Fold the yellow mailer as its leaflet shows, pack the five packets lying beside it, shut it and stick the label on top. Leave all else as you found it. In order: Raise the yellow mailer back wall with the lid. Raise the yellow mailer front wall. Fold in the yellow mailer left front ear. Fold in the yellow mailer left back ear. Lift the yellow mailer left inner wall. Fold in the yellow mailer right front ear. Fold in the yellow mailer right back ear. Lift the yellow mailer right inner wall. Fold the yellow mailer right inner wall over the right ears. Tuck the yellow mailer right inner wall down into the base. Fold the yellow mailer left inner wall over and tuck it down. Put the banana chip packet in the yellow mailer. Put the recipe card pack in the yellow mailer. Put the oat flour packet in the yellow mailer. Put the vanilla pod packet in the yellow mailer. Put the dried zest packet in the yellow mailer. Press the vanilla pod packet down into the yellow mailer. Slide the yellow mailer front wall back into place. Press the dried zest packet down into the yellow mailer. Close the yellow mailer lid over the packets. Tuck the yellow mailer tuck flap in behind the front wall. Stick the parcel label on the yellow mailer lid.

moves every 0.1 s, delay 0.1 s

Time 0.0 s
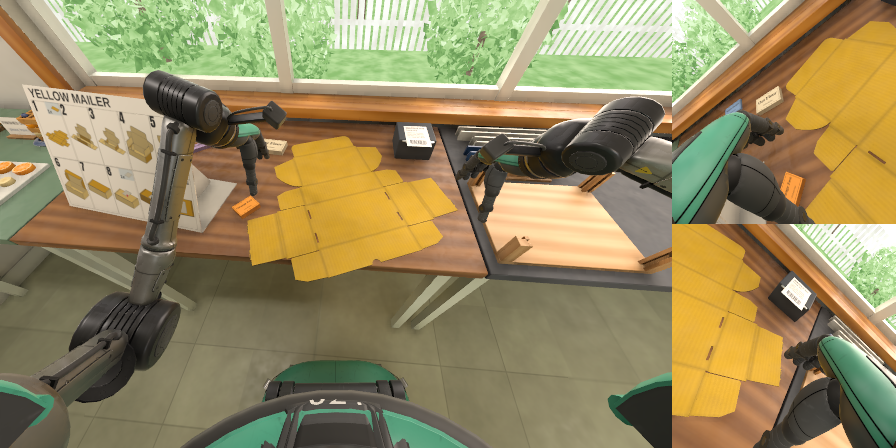C554 R566585330499600499501501600096t515488623i521606624m504606625r487607622l472604602e622544240 L453582348500600501500501400096t515512623i521394624m504394625r487393622l472396602e421590269 E500545

hold
R500496500 L500496500
R500489499e500490499 L500488499e503490499
R500483499e499483498 L500482499e504482496
R500483500e499483498 L500483499e503481494
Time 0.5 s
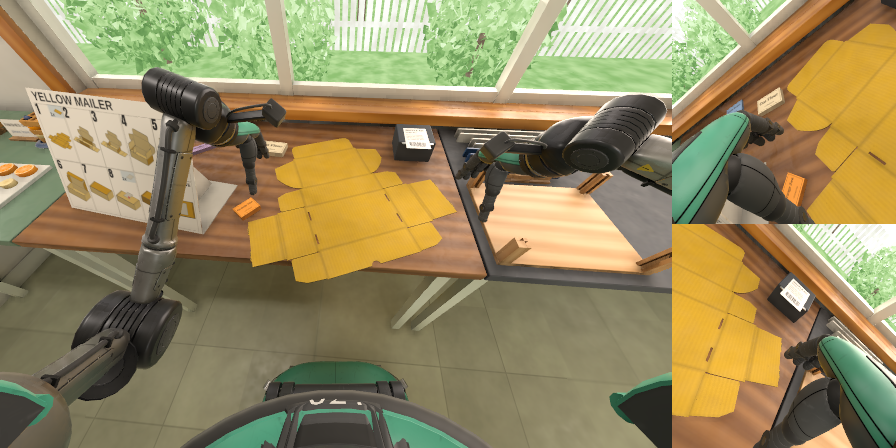C553 R566584331499600499501501600096t515488623i521606624m504606625r487607622l472604602e622545241 L454581348500600501500501400096t515512623i521394624m504394625r487393622l472396602e422591270 E500545

R499493499e499492500 Le503491495
R500500500 L500501501
hold
hold
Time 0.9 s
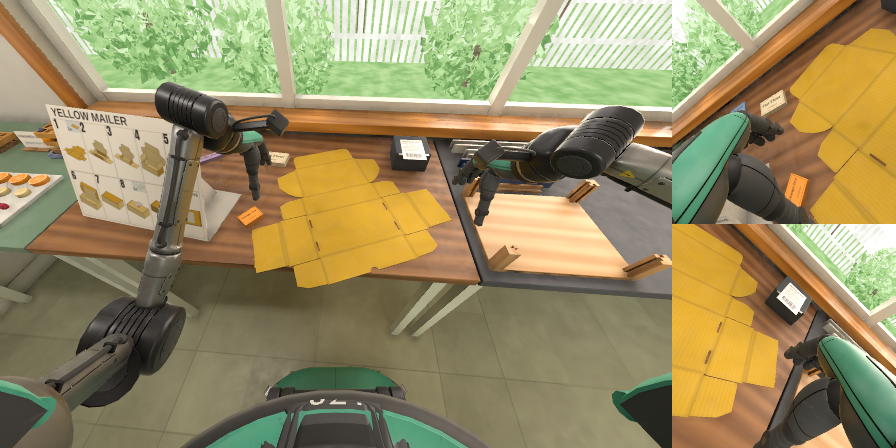C552 R566586333499600499501501600096t515488623i521606624m504606625r487607622l472604602e621546243 L454584351500600501500501400096t515512623i521394624m504394625r487393622l472396602e423591271 E500545

hold
hold
hold
R498499501500501502500
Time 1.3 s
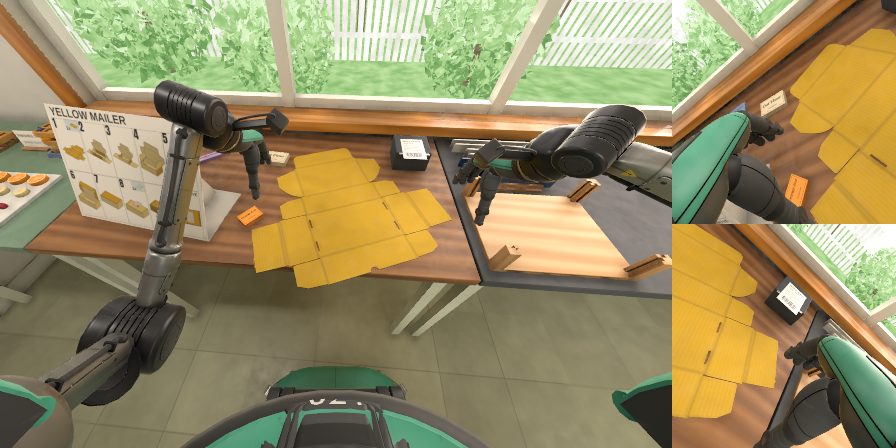C552 R566586333499600499501501600096t515488623i521606624m504606625r487607622l472604602e621545243 L454583351500600501500501400096t515512623i521394624m504394625r487393622l472396602e423591271 E500545

R495500503499503506500
R492499504499505510500
R489498506499506514500
R486497507498508518500e498502504
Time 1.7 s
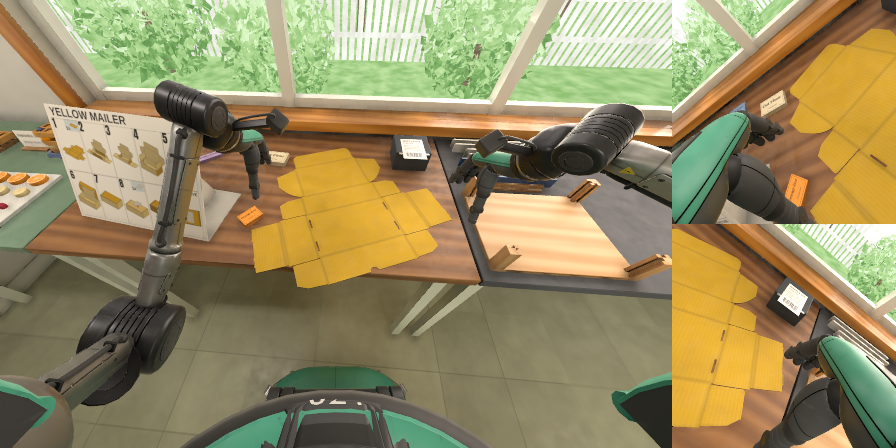C552 R563585334488599499506502600096t515488623i521606624m504606625r487607622l472604602e621546243 L454583351500600501500501400096t515512623i521394624m504394625r487393622l472396602e423591271 E500545

R483496509497510522500e499503503
R482492512496513526500e498504504
R480489514495515530500e497506505
R480485517494517534500e497507505
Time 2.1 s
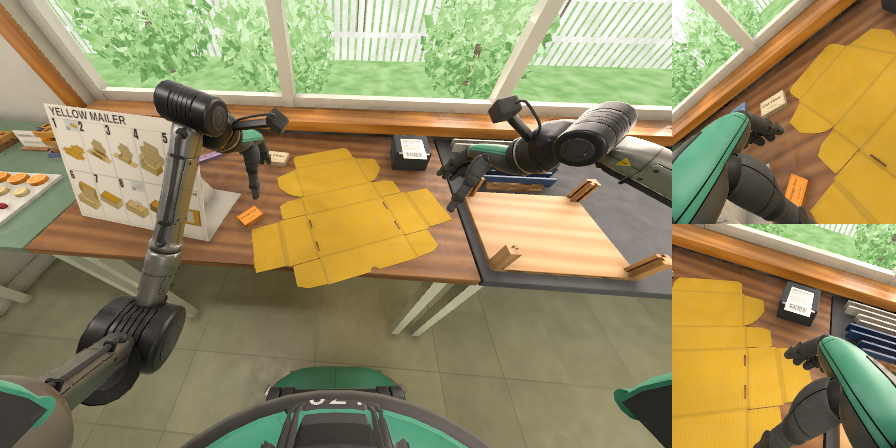C552 R554582339454589499520512597096t515488623i521606624m504606625r487607622l472604602e620548245 L454583351500600501500501400096t515512623i521394624m504394625r487393622l472396602e423591271 E500545

R482481520492519538500e497508504
R484475524490520541500e496508506
R488470528488522545500e495509507
R492466531485523550500e494511508
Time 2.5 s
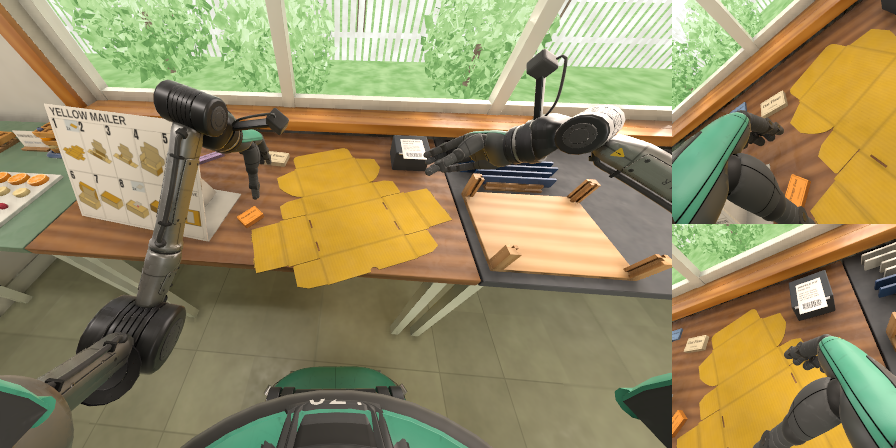C552 R545572349413549509532541585096t515488623i521606624m504606625r487607622l472604602e619552248 L454583351500600501500501400096t515512623i521394624m504394625r487393622l472396602e423591271 E500545

R497464533483523554500e494512508
R500466532481521556500e492514508
R500473528480517556500e490517508
R498482524480513554500e489519508
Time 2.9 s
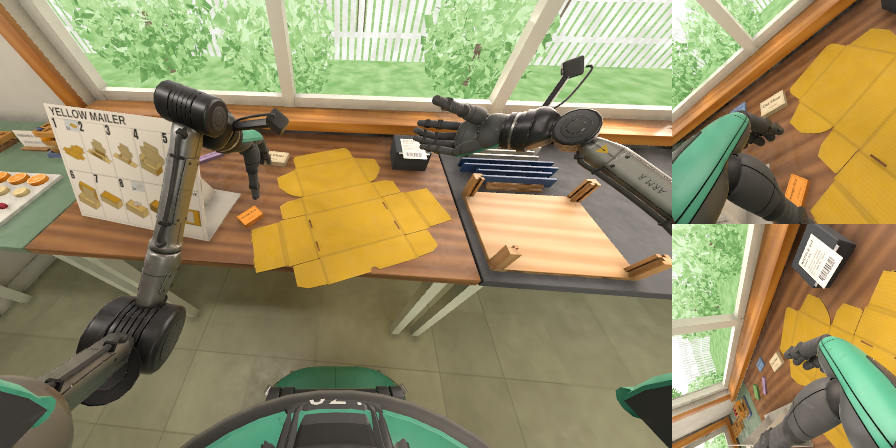C552 R543554364409478536505579561096t515488623i521606624m504606625r487607622l472604602e615557251 L454583351500600501500501400096t515512623i521394624m504394625r487393622l472396602e423591271 E500545

R494493519479510552500e487522508
R490503516479508550500e484524507
R486510514481508546500e481526507
R484512512483508540500e480526507
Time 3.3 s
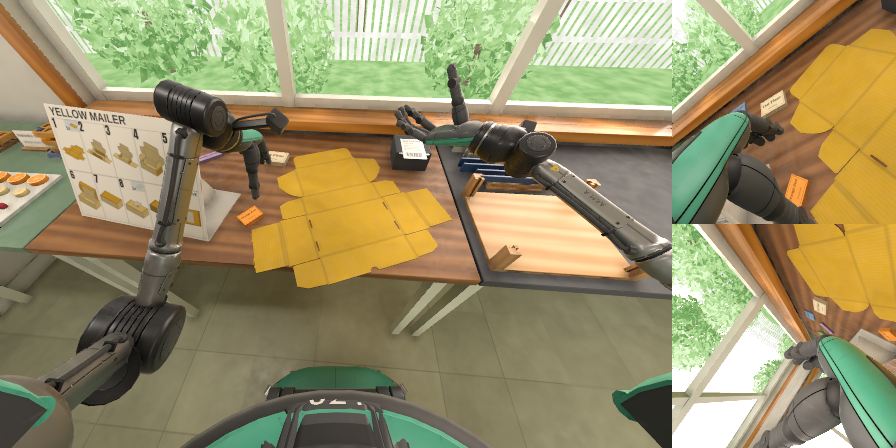C552 R542550373452437561449577539096t515488623i521606624m504606625r487607622l472604602e610566255 L454583351500600501500501400096t515512623i521394624m504394625r487393622l472396602e423591271 E500545

R490507511485509533500e482521506
R507495513486511529500
R526487514486513527500e496503502
R539486513484513527500e501498500
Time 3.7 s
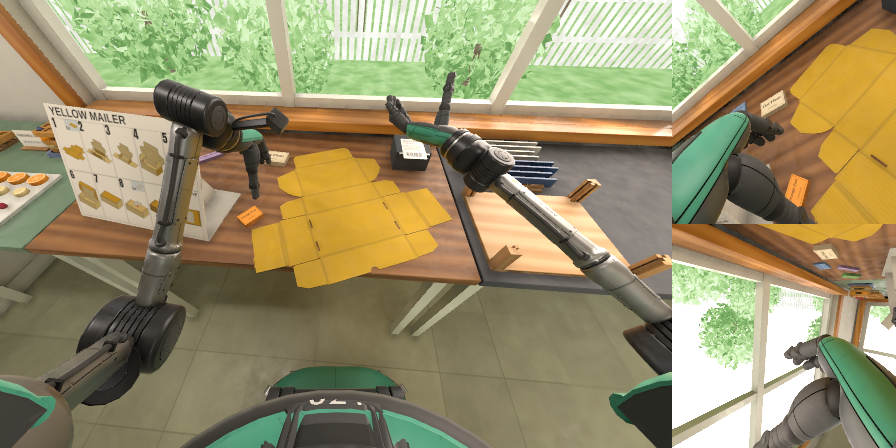C552 R544551380495439579421551535096t515488623i521606624m504606625r487607622l472604602e603575258 L454583351500600501500501400096t515512623i521394624m504394625r487393622l472396602e423591271 E500545

R541490511481511527500e504496499
R538495507480509527500e504495499
R531500503479508526500e504495499
R524502500478506525500e503496500
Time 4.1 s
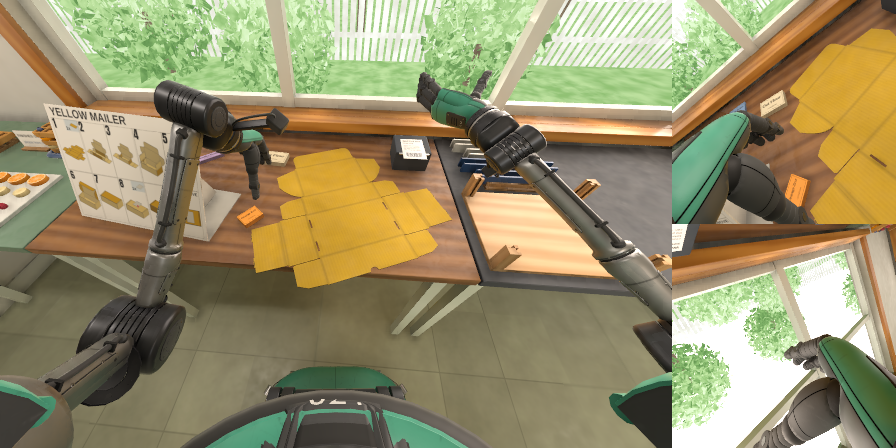C552 R560548385525464590412530537096t515488623i521606624m504606625r487607622l472604602e604573258 L454583351500600501500501400096t515512623i521394624m504394625r487393622l472396602e423591271 E500545

R520505498475505526500e500498503
R517506498473506526500e495500509
R514506498473507525500e489502515
R510507498474508522500e484504520
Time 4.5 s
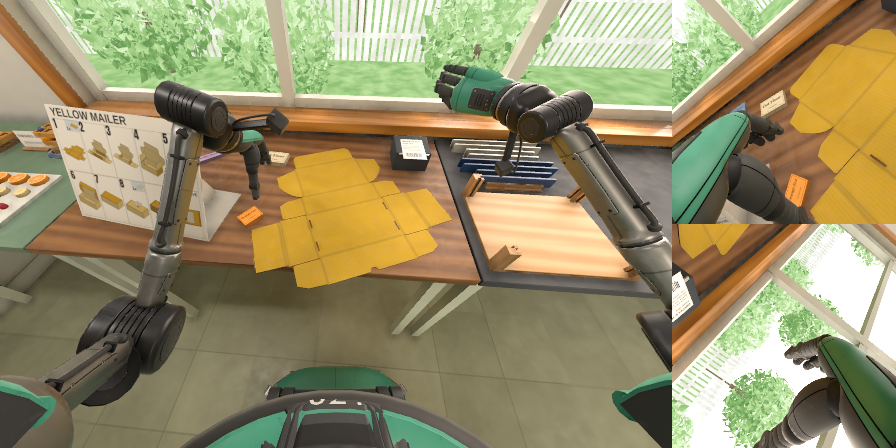C552 R571553384539517590408506538096t515488623i521606624m504606625r487607622l472604602e604572260 L454583351500600501500501400096t515512623i521394624m504394625r487393622l472396602e423591271 E500545

R506506496475508519500e482503522
R502506493476507517500e481501522
R497504489477505516500e480500521
R493504486477504515500e480499521
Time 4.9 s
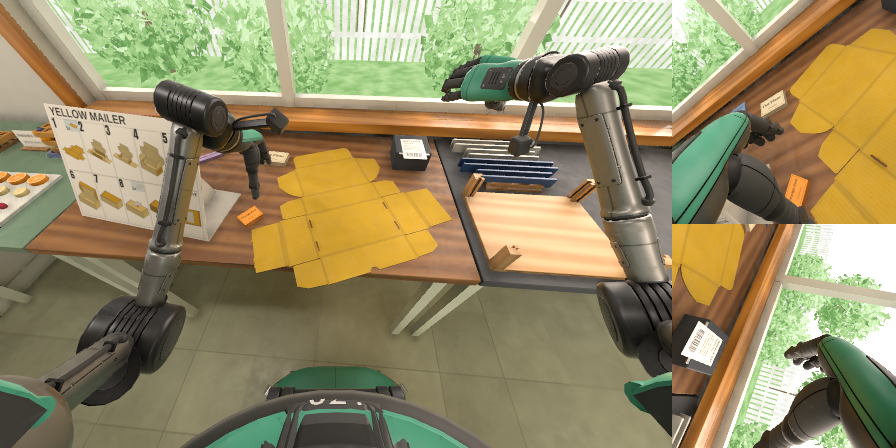C552 R573557381536559572412496547096t515488623i521606624m504606625r487607622l472604602e597573268 L454583351500600501500501400096t515512623i521394624m504394625r487393622l472396602e423591271 E500545

R491505484477503515500e480498520
R489509485476505515500e479498519
R487519488473509517500e477498518
R488531494473515516500e477500515
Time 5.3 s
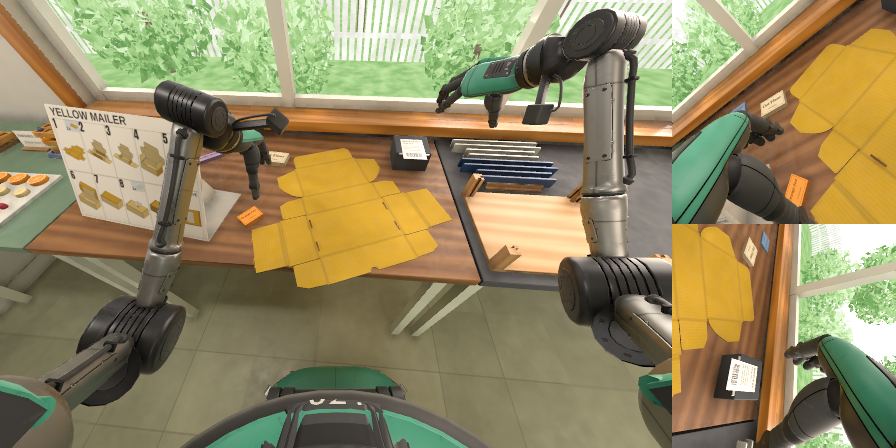C552 R568562374522587544417493555096t515488623i521606624m504606625r487607622l472604602e588573277 L454583351500600501500501400096t515512623i521394624m504394625r487393622l472396602e423591271 E500545

R490537500476519513500e479503511
R492539503480519509500e483504507
R494538504484518506500e486505504
R495533504488517503500
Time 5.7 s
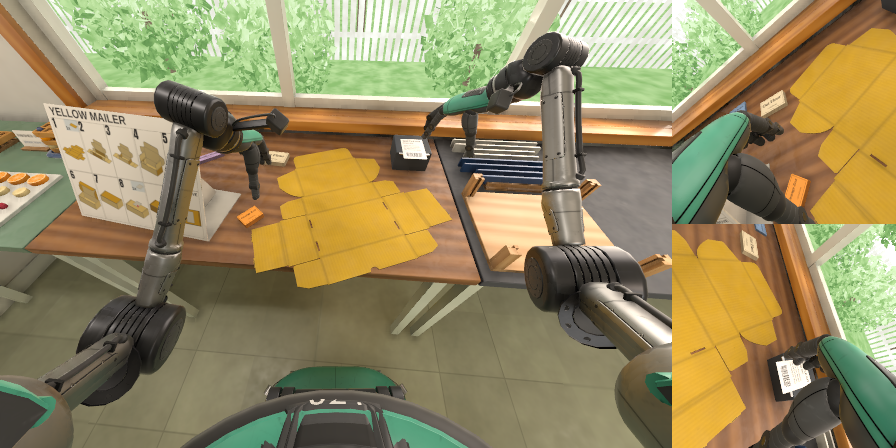C552 R564576372512599511433500574096t515488623i521606624m504606625r487607622l472604602e579574282 L454583351500600501500501400096t515512623i521394624m504394625r487393622l472396602e423591271 E500545

R495529503490514502500
R495524502492512501500
R497519501494509501500
R498513500496506500500
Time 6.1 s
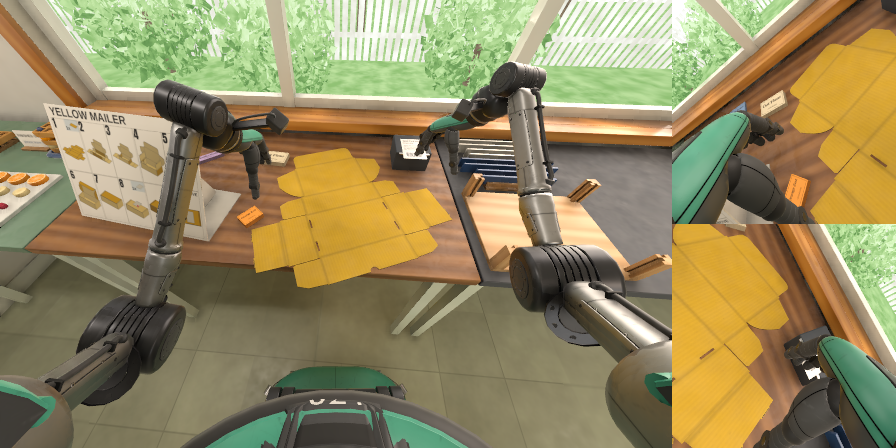C552 R562591373507599491452512587096t515488623i521606624m504606625r487607622l472604602e575575283 L454583351500600501500501400096t515512623i521394624m504394625r487393622l472396602e423591271 E500545

R499507499498504500500
hold
R500500500
hold
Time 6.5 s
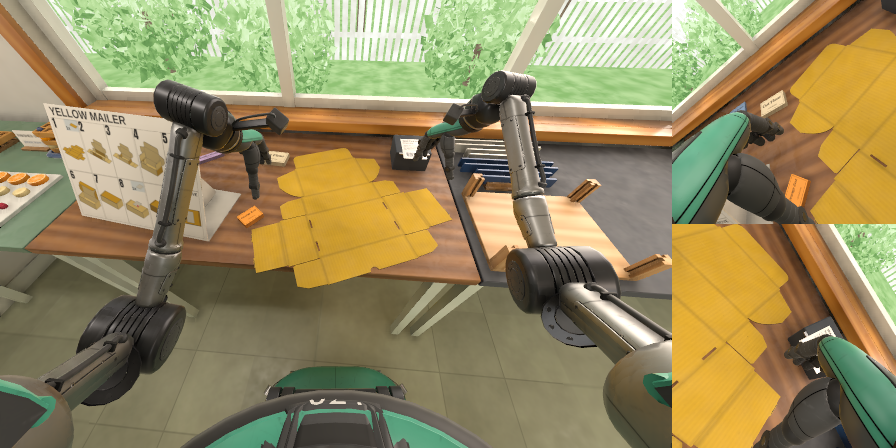C552 R561594373506599487456514589096t515488623i521606624m504606625r487607622l472604602e574576283 L454583351500600501500501400096t515512623i521394624m504394625r487393622l472396602e423591271 E500545

hold
R500514506t500501500i500499500m500498500r500498500l500499501 L500524497496497500500t500499500i500501500m500502500r500502500l500501501
R500529511t500507501i500493501m500493500r500493500l500495503 L499548494492494499500t500493501i500507501m500507500r500507500l500505503
R499535513500499500500t500511501i500488501m500488500r500488500l500492504 L499558494491492499500t500489501i500512501m500512500r500512500l500508504
R499531513t500515501i500486501m500488500r500488500l501492504 L500553495491493500500t500485501i500514501m500512500r500512500l500508504
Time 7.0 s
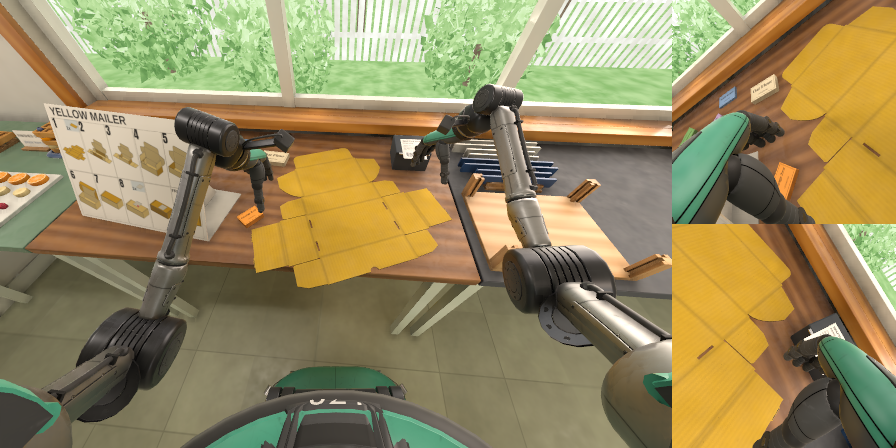C552 R561602377506599487456514589094t515492624i521601625m504602625r488602622l472601604e573576283 L453597349501600493506493400094t515508624i521399625m504398625r488398622l472399604e423593267 E500545

R500519508t500513500i500488500m500488500r500488500l501492504 L500533496494496500500t500487500i500512500m500512500r500512500l501508504
Rt500512500i500489500m500488500r500488500l500493503 Lt500488500i500511500m500512500r500512500l501507503
Rt500506500i500491500m500489500r500489500l500491502 Lt500494500i500509500m500511500r500511500l501510502
Rt500506500i500495500m500495500r500495500l500493501 Lt500494500i500505500m500505500r500505500l500505501
